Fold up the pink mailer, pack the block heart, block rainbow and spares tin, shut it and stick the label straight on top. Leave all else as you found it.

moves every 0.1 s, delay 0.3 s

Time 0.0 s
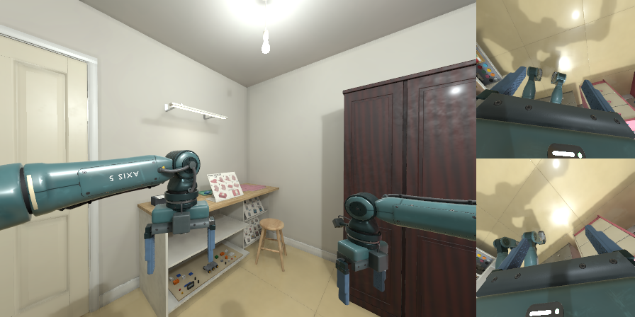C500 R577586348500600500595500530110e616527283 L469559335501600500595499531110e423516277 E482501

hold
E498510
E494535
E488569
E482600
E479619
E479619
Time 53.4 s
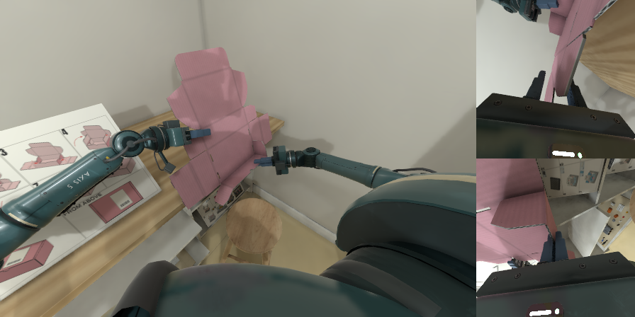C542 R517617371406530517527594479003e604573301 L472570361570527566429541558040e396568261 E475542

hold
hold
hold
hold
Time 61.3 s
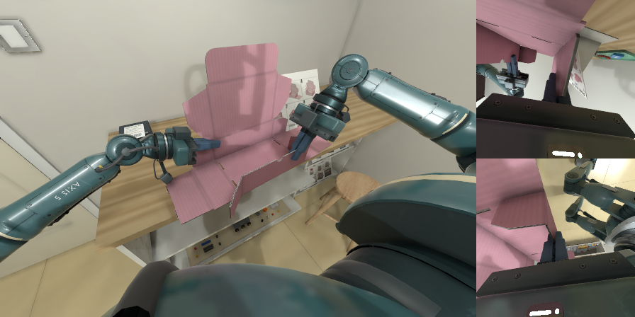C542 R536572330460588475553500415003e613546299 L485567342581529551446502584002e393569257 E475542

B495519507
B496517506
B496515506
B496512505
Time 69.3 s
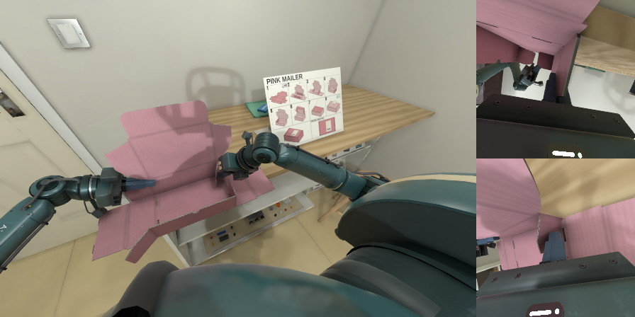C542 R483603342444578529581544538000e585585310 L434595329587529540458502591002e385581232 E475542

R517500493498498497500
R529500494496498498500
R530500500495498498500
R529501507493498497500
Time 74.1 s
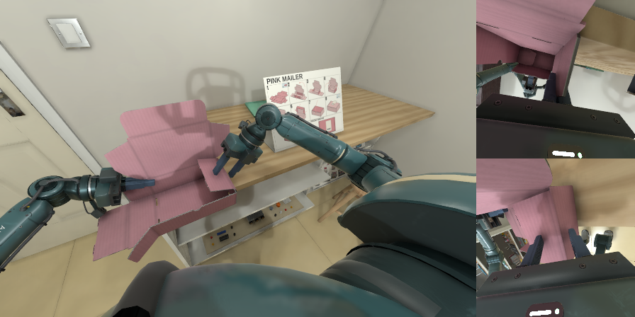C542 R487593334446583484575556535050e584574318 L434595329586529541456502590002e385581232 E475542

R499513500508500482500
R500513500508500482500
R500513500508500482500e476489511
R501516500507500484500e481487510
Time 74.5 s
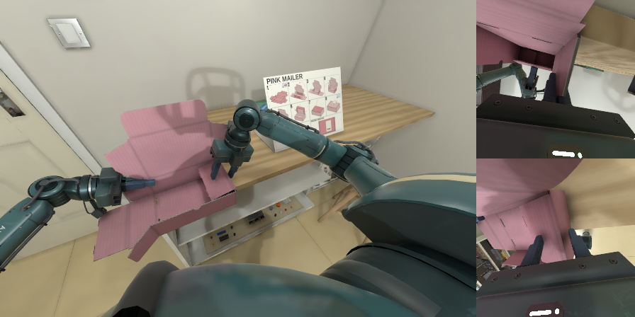C542 R486597334466594494585534540050e574572324 L434595329586529541456502590002e385581232 E475542

R502518501506500488500e487494505
R503513501503500493500e493498502
R501506500e497500500
hold
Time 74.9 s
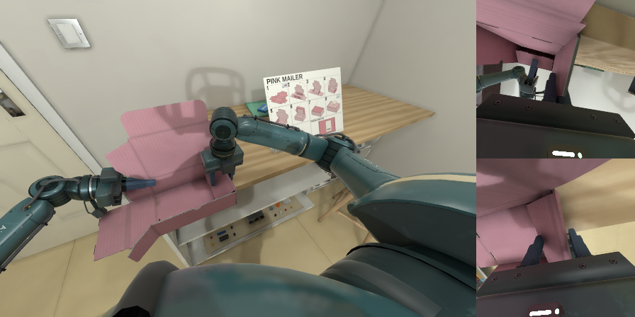C542 R486603334492600506590505542050e563568329 L434595329586529541457502590002e385581232 E475542

hold
R503503501501500500476
R505505502
R507506503
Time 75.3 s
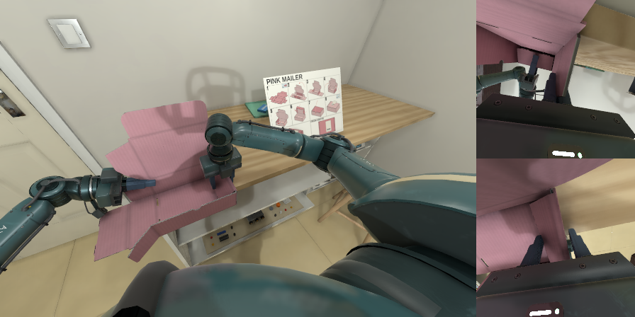C542 R486605334496600508591500542050e561568329 L434595329586529541457502590002e385581232 E475542

R507505504
R507505504
R508507504499500499497
R508507503
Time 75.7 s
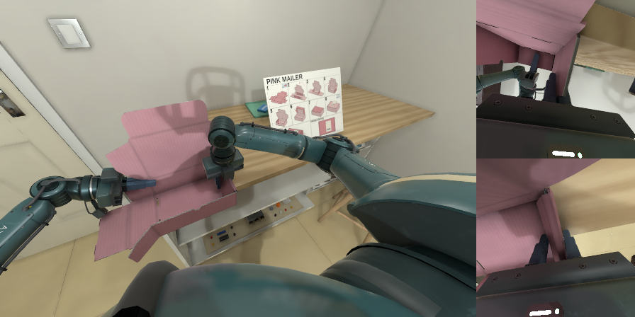C542 R487607335496600508591500542030e563568329 L435595329587529541457502590002e385581232 E475542

R507507503500501497500
R507507502501501497496
R507507502501501497509
R507507502501501497490
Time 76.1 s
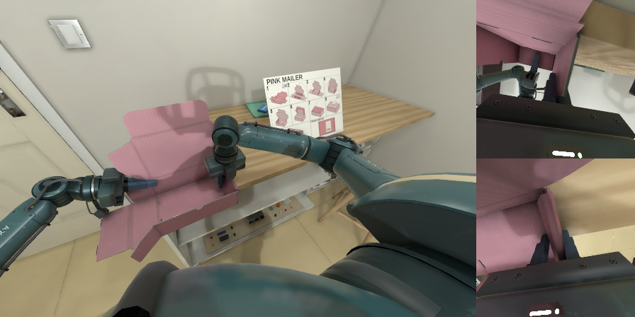C542 R488607336494600507590503543027e565568328 L435595329586529541457502590002e385582232 E475542

hold
R506506502500500496490
R505502502500500496490
R505497501500501496490
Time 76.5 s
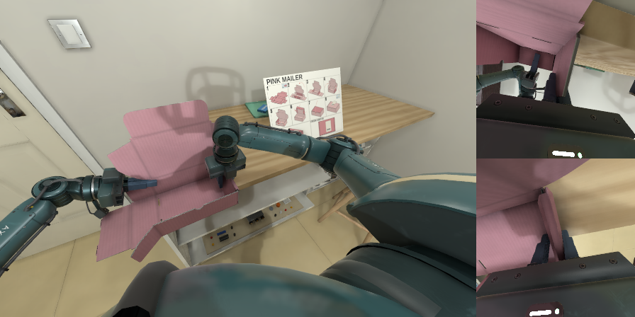C542 R489607336493599508590503543024e566568328 L435595329586529541457502590002e385582232 E475542

R503496501501501496491
R502497501501501497493
R501498501500500499495
R501499501500500500495
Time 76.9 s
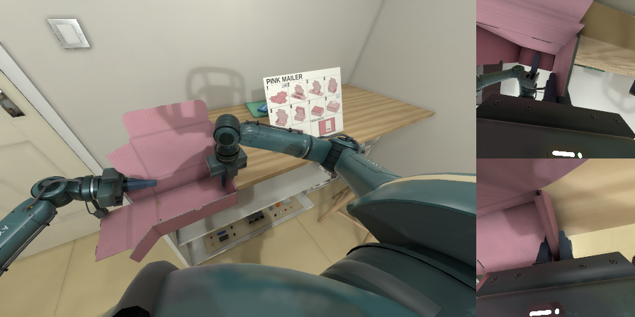C542 R489607336494600507590502543013e566568328 L435595329587529541457502590002e385582232 E475542

hold
hold
R501503500500501500507
R501507500
R501511501
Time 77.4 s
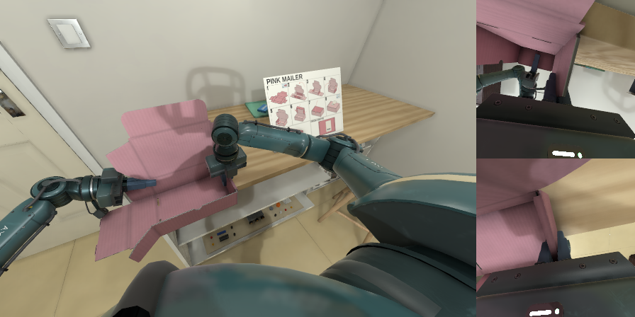C542 R490606336497600508590499543009e565568328 L435595329587528541457502590002e385582232 E475542

R501513501
R501513501499501500507
R501512500499501499500
hold
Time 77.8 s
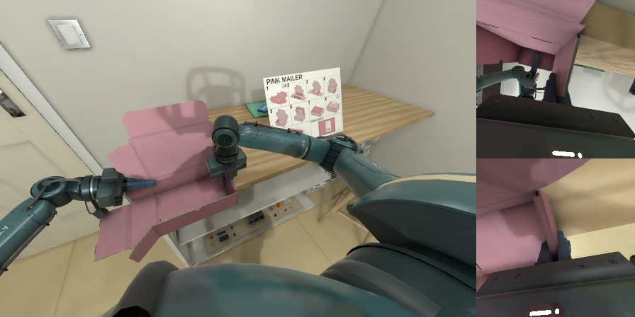C542 R490607336496600509590500543009e565568328 L435595329586529541457502590002e385582232 E475542

hold
hold
hold
hold
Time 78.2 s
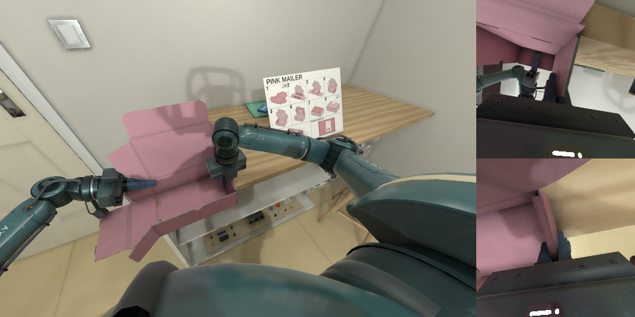C542 R490608336496600509590500543010e565569328 L435595329586529541457502590002e385582232 E475542

R501504500499501499490 L498499500500501500516
R501501500 L495499499
R501500500 L478498491499500502500
L459498482498500504500
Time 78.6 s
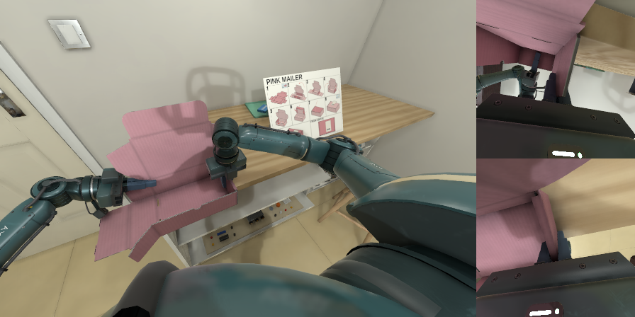C542 R490608336496600509590500543009e565569328 L435595329586529541457502590003e385582232 E475542

L449497477498501505500
R500501500500500500500 L452497477499502506500
L467498485507505511500
L483501492515509516500
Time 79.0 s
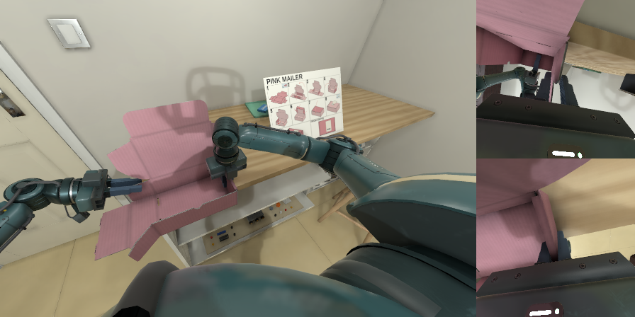C542 R490608336497600508591500542009e566569328 L423595324585533540457502590018e382579228 E475542

L492502497520512519500
L494502499522513520500
L495502500522514521500
L495502500522513521500
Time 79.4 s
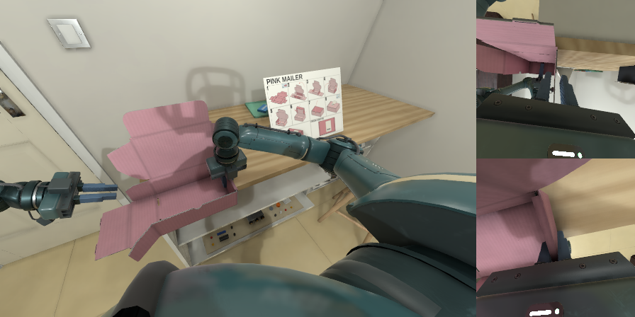C542 R490608336496600508591500542009e566569328 L411594318582543538467482593018e378574224 E475542

L494501500522513520500
L494502500522513520500
L494501501522513520500
L494501501522513520500
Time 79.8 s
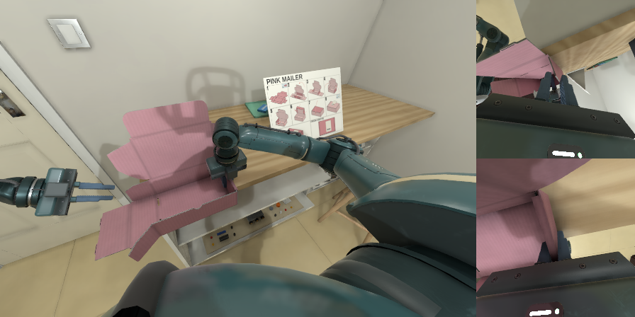C542 R490608336496600508591500542009e566569328 L408595318574555539495447585018e377573223 E475542

L494501501523513521500
L495501500522513520500
L494500501522513520500
L495500501521512519500
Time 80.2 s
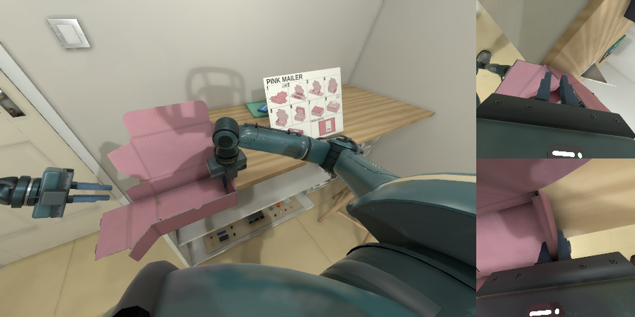C542 R490608336496600508591500542009e566569328 L406595318565562543525428565018e376572220 E475542

L497500500513507512500
hold
hold
hold
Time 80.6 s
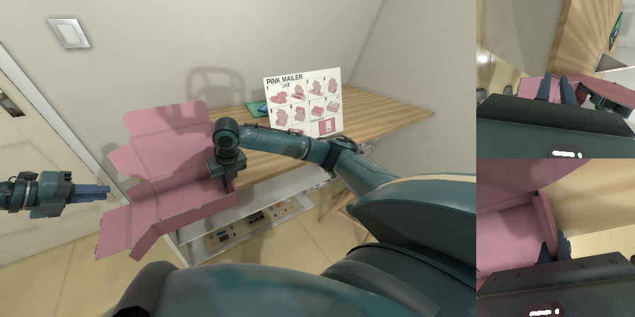C542 R490608336496600508591500542009e566569328 L404595318554565553559425530018e376572216 E475542

L513507512500500500482
L525514523
R500500500 L531515526500499500500
L529512519501498501500
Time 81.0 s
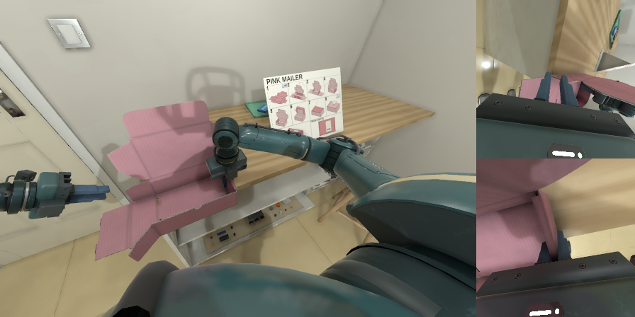C542 R490608336496600508591500542009e566569328 L404595318554565554561426528018e376572215 E475542

L523506500504495502500
L516503480506492504500e493497470
L516500472505492508500
L521500475503493512500
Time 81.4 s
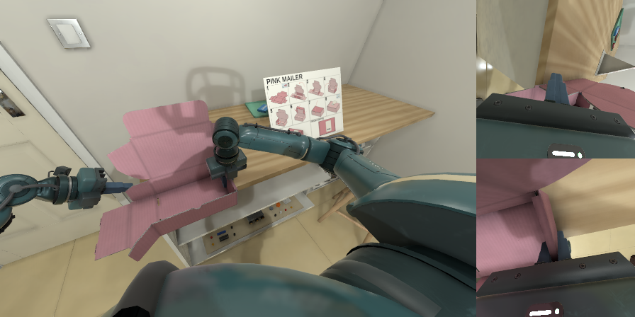C542 R490608336496600508591500542009e566569328 L416601327552564556561426528000e379577223 E475542

L526500484501494515500
L528501492499494516500
L529499503497496517500
L528499511495498516500
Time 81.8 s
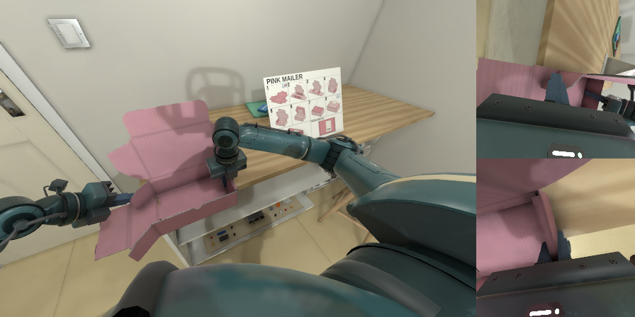C542 R490608336496600508590500543009e566569328 L423601318539566565566431530000e377575213 E475542

L523499518495500514500
L518499521495500512500
L513499524496500510500
L509500522496501507500
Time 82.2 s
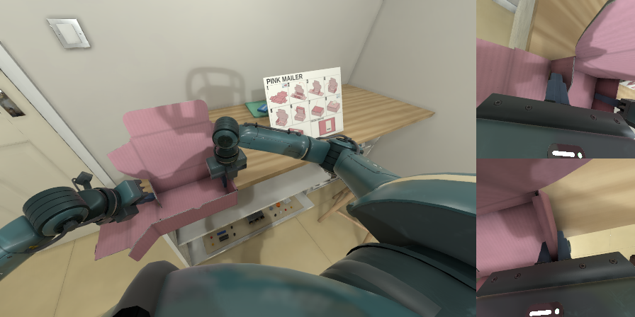C542 R490608336496600508590500543009e566568328 L436601319516576563579452538000e381579226 E475542

L501500503497501503500
L494500482497501500500
L485500474496501498500
L480500478495502497500
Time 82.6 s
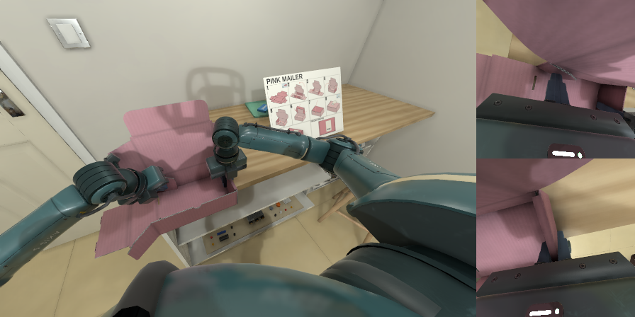C542 R490608336496600508591500542009e566569328 L440601328506582558585465540000e388578243 E475542

L476501482494503497500
L475501486493503497500
L483500492
hold
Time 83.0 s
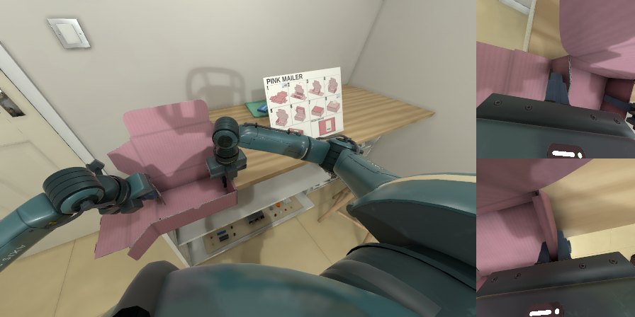C542 R490608336496600508591500542009e566569328 L434601318510585552585465540000e383576236 E475542

L499500499499500500500
L500500500
L500500500500500500500
L501498498499501500500
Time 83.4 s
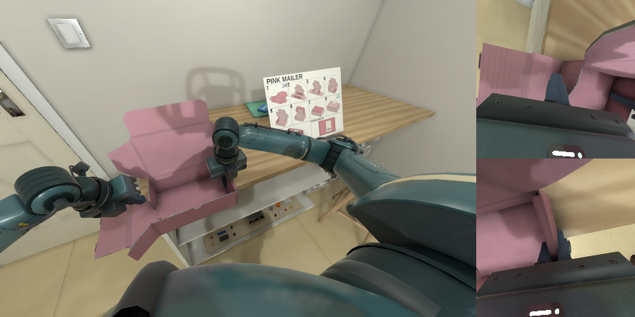C542 R490608336496600508591500542009e566569328 L429601315513587548585465540000e380573231 E475542

L506487485493503498500
L513474471487505497500
L516467463483506496500e498486513
L518469462482506496500
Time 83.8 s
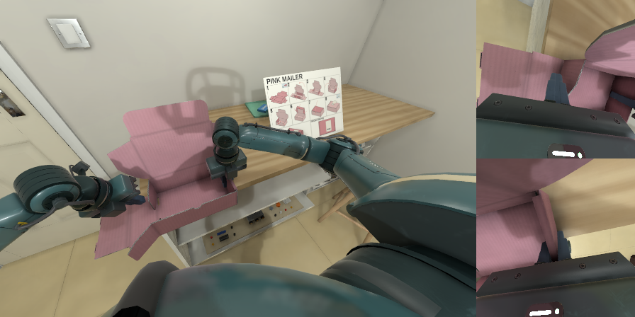C542 R490608336496600508591500542009e566569328 L429600314514588546585466540000e379573231 E475542

L525481462484506497500
L535493461485505497500e504492516
L540501460485504498500e505491518
L538506463487503498500e505491516
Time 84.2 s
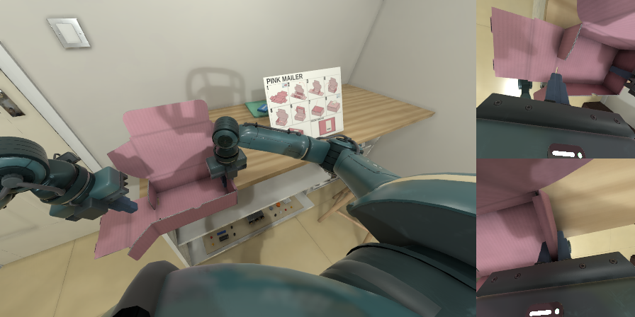C542 R490608336496600508591500542009e566568328 L436588299522595523587470540000e379567235 E475542

L524524476492502499500e502500504
L507540490e499511489
L490539494499501499500
L478527494
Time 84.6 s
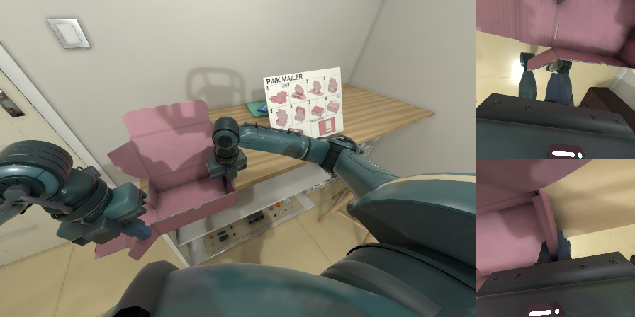C542 R490608336496600508591500542009e566569328 L452589284525597504588475541000e380564242 E475542

L471514500500500500500
L470506509
L472502517
L477501522
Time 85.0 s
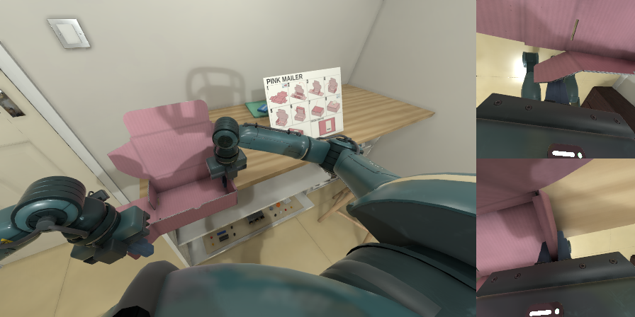C542 R490608336496600508591500542009e566569328 L446603281526597502588475540000e378568234 E475542

L485500528
L495499532
L506500533
L515500530
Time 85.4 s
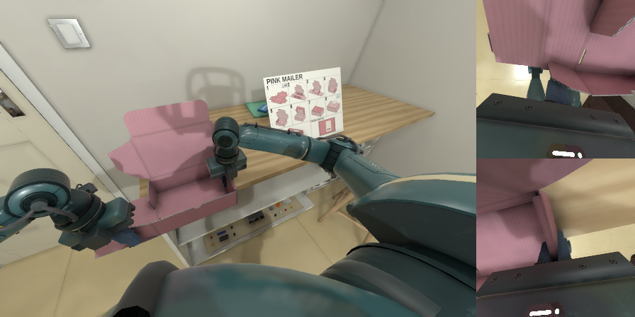C542 R490608336496600508591500542009e566569328 L436604287526597502588475540000e376566230 E475542

L524500523
L530499515
L532499504
L530500495
